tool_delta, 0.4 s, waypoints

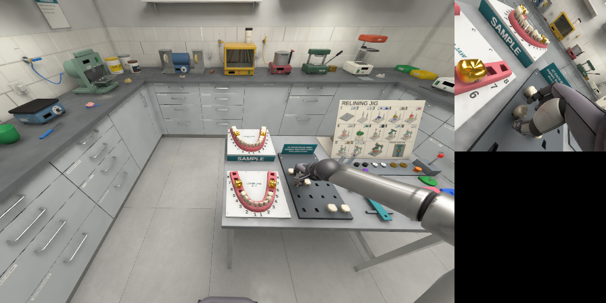R 301 533 405, 0 100 0, 2 0 100, 25, tips 13 13 105, 13 64 105, 5 36 62, -8 34 55. Base. Camera 566, 0 67 74, 100 0 0

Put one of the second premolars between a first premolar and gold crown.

R500500510500500500489t499508500i499492500m500500500r500500500
